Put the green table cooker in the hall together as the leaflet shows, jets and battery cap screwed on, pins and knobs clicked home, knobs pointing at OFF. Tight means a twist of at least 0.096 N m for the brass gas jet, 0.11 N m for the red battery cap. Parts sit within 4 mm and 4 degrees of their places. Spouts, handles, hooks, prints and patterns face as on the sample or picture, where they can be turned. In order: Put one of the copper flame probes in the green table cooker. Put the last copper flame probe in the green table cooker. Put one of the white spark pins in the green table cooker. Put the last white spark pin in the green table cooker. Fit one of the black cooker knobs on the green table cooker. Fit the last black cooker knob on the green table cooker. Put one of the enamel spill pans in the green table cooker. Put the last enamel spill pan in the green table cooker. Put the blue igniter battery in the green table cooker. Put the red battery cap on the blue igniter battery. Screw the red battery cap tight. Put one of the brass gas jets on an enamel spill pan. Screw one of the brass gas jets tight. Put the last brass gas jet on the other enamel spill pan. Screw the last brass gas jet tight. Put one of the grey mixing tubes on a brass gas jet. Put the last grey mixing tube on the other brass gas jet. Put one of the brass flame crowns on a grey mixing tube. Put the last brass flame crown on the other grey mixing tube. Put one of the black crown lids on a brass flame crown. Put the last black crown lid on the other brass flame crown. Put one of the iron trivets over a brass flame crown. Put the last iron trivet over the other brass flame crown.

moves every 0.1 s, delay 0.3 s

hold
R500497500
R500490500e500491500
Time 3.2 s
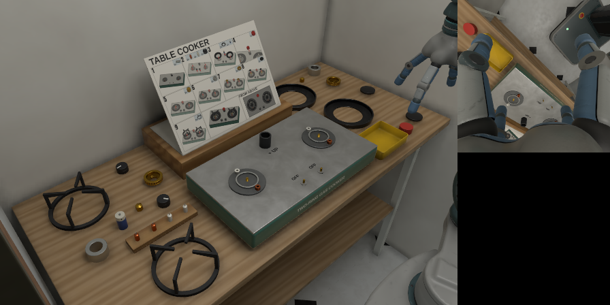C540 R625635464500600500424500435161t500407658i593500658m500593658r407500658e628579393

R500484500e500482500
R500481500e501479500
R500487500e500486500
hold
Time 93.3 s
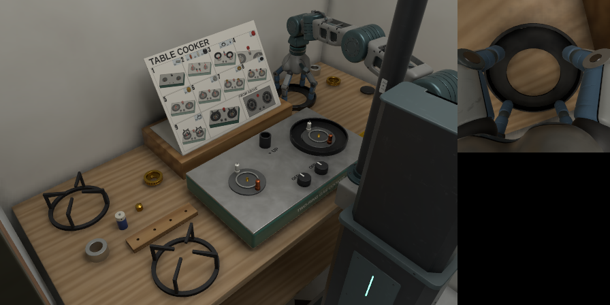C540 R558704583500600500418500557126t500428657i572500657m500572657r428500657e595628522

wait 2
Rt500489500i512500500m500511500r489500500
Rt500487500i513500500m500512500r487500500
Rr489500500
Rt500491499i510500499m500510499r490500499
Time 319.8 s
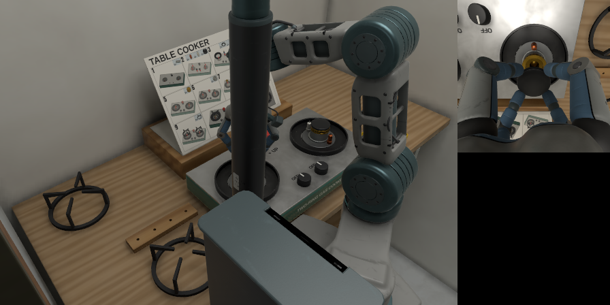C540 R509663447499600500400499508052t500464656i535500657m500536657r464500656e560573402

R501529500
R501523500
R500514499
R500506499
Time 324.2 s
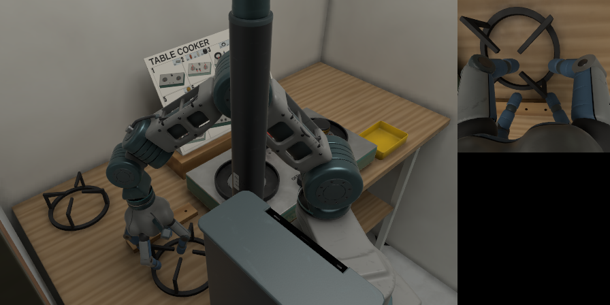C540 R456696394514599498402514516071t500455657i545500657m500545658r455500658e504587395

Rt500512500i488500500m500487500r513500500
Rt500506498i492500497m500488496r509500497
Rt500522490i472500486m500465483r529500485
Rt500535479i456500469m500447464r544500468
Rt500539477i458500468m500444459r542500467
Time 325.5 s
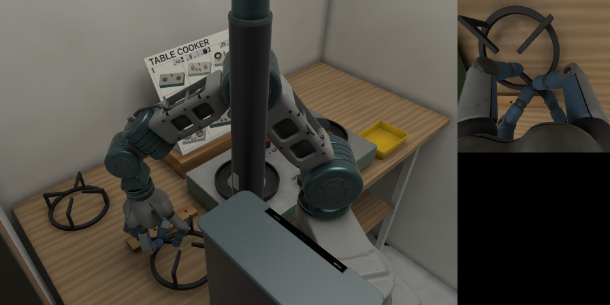C540 R457687394513599498402513516054t500464656i510500646m500536658r490500646e508584395

R520450527500499498500
R527460537500499498500
R531471543500498498500
R534482546500498498500
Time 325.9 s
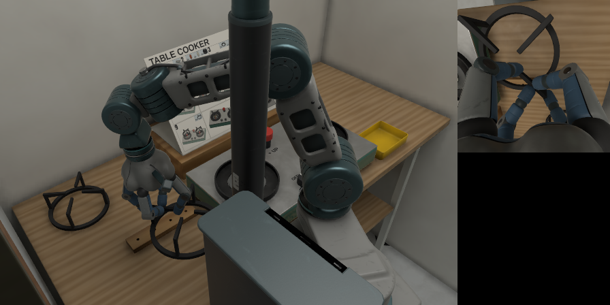C540 R461664400513599498402513515054t500464656i510500646m500536658r490500646e520577396

R535491548500498499500
R536497549500498499500
R536500550500498498500i480500486m500445458r520500486
R535503548500498498500
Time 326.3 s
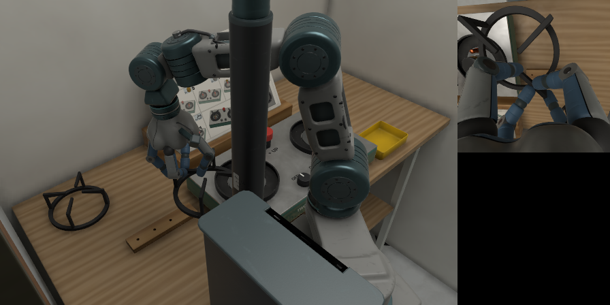C540 R474653418513599498402513512054t500464656i510500646m500536658r490500646e532574400

R533506546
R528509538501499499500
R519511526501499499500
R510509513
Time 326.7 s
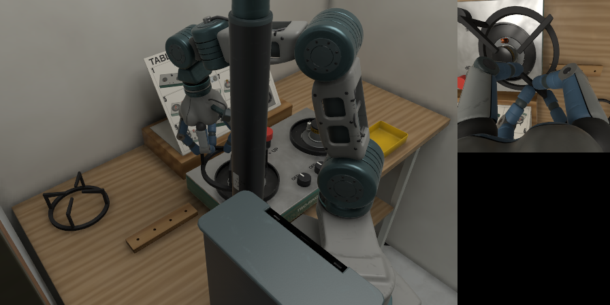C540 R487653435513599498401514510054t500464656i510500647m500536658r491500646e540574404

R504504504
hold
hold
R499499499500500498500
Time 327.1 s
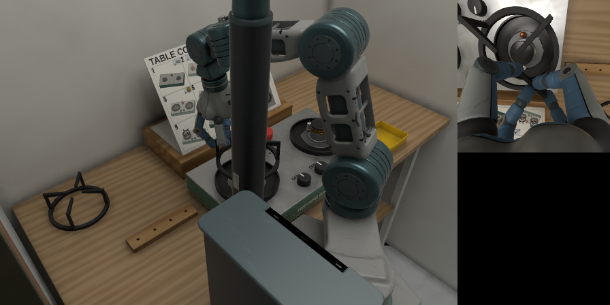C540 R496658447513599498401514508054t500464656i510500647m500536658r491500647e543575407

hold
hold
R500510500500500500500
R500523500499500501500
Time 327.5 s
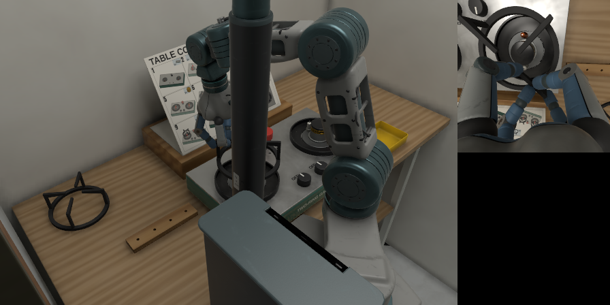C540 R496658447514599499401514508054t500464656i510500647m500536658r491500647e543575407

R500532500499500501500
R500532500
R500524500
R500515500
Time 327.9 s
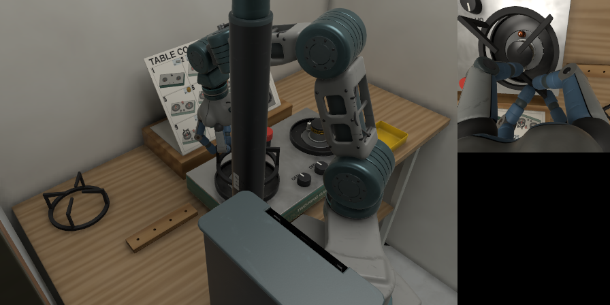C540 R495665448513599498401513508054t500464656i510500647m500536658r491500647e542576409

R501510499i481499486m500445457r519499486
R500508499
R500505499
hold
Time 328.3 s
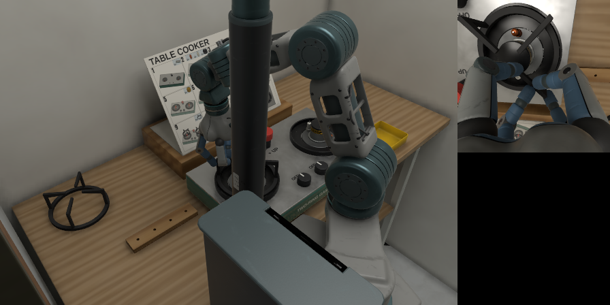C540 R495675448512599498401513508054t500464656i510500647m500536658r491500647e540577411

hold
R500501500500500500500t500530486i485499490m500454471r515499490
Rt500511497i495500497m500482494r505500497
Rt500499500i501500500m500501500r499500500
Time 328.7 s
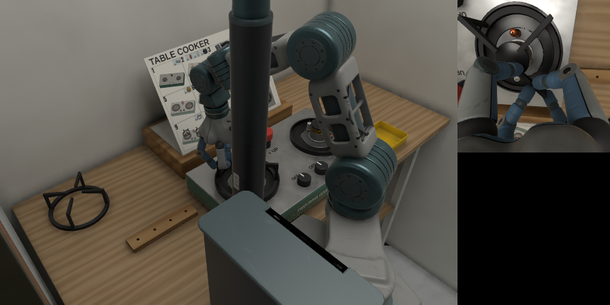C540 R495676448513599498401513508054t500464656i510500647m500536658r491500647e539578412

Rt500497500i503500500m500503500r497500500
Rt500495500i504500501m500504500r495500501
R501500500t500488500i526500507m500510499r473500507
Rt500487501i530500509r469500509
R500498500t500491501m500505500
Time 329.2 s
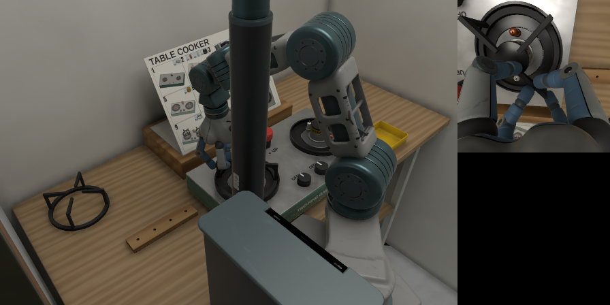C540 R495676448513599498401513508060t500461657i513500647m500539658r488500647e539578412

R500487500t500502501i515500504r485500504
R495477499500499501500t500505500m500499500
R476475498500498503500i504500501r496500501
R454481497500497504500
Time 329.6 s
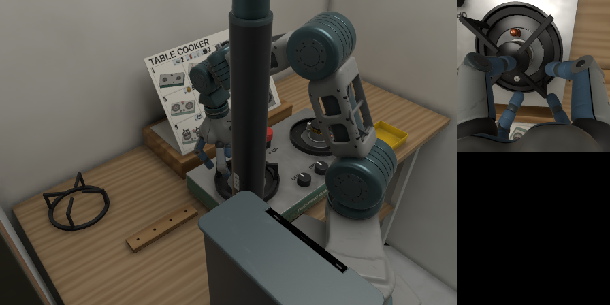C540 R495676448513599498401513508080t500449657i540500656m500547658r460500656e539578411

R438489496500497504500
R434495495500496505500
R434498495500496506500
R434499496500496506500
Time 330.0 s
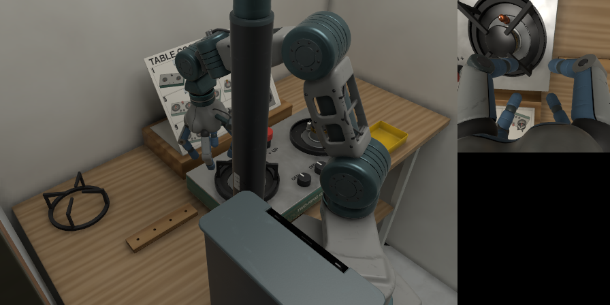C540 R483667447509600498401509505074t500454657i545500657m500547658r455500657e536577411

R433500496500497506500
R433501496500497506500
R434501495500496507500
R434502496501496507500
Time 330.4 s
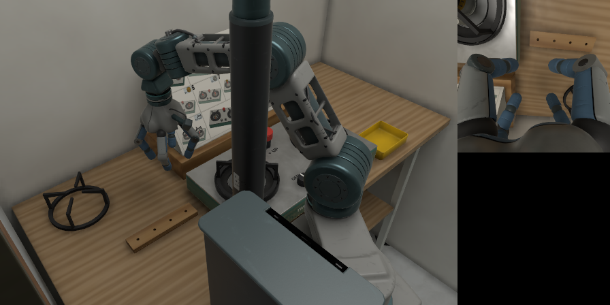C540 R455666445502600498400502500074t500454657i545500657m500547658r455500657e518583414

R434506496501496507500
R435512496501496506500
R441523496501497506500
R451532497500497505500
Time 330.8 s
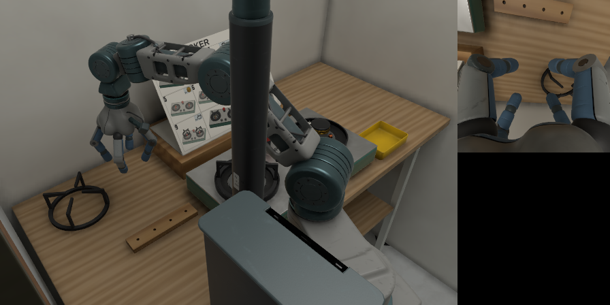C540 R427666444494600498400494495074t500454657i545500657m500547658r455500657e499592415

R469533499
R485528501
R496516501501500502500
hold
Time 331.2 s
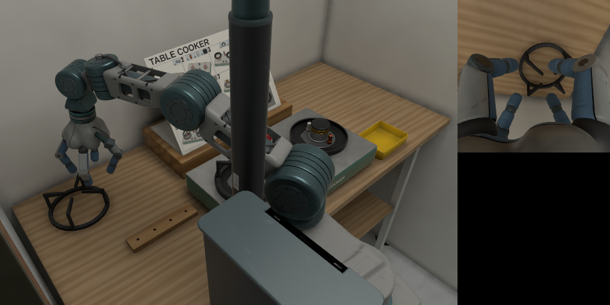C540 R405676442488599498401488490074t500454657i545500657m500547658r455500657e480607415

hold
hold
hold
R500508500
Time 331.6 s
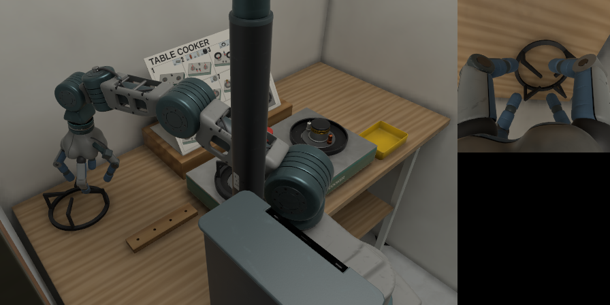C540 R402682442487599498401486490074t500454657i545500657m500547658r455500657e477611415

R500517499
R500524499
R500526500
R500523500
R500518499
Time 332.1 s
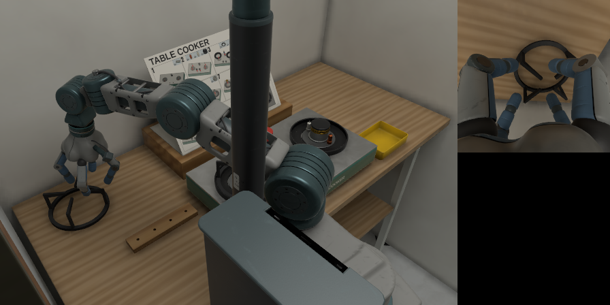C540 R402684442486599499401486490074t500454657i545500657m500547658r455500657e477612415

R500510500
hold
hold
hold
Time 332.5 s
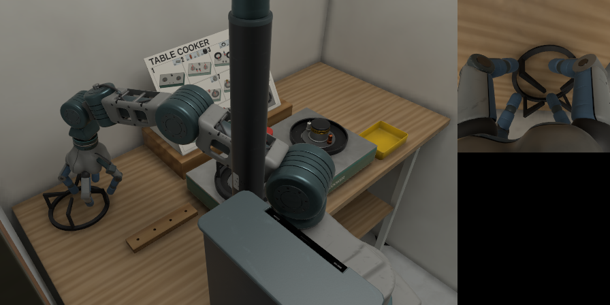C540 R402695442486599499401486490074t500454657i545500657m500547658r455500657e476616416

hold
Rt500512500i489500500m500488500r511500500
hold
Rt500512500i489500500m500488500r511500500
Rt500501500i497500500m500496500r503500500
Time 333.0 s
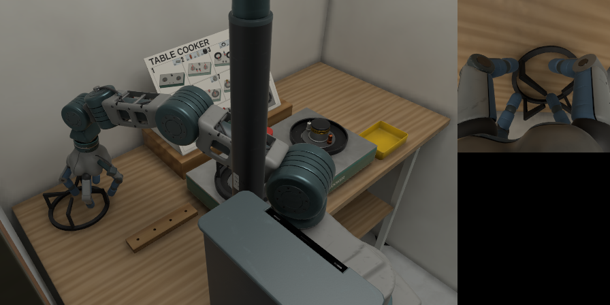C540 R402696442486599499401486490074t500454657i545500657m500546658r455500657e476616416

Rt500515494i480500492m500477491r519500492
Rt500530485i461500477m500456475r539500478
Rt500540476i451500463m500444459r549500464
Rt500539478i467500474m500445460r534500474
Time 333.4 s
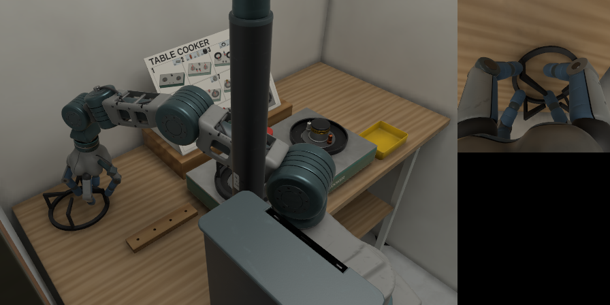C540 R402696442486599499401486490058t500462658i534500657m500539658r466500657e476616416

Ri479500484m500445459r520500485
R500497499t500537479i480500485r519500486
R500490499
R500479500
R501463501
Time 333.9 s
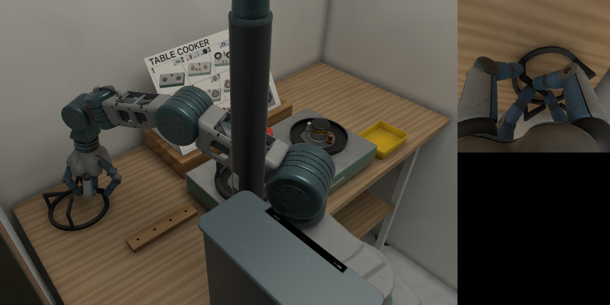C540 R402696442487599499401487490053t500465656i510500646m500537658r491500645e476616416

R503445500500501501500
R509436501500502501500
R518435503500502501500
R530443506500502501500
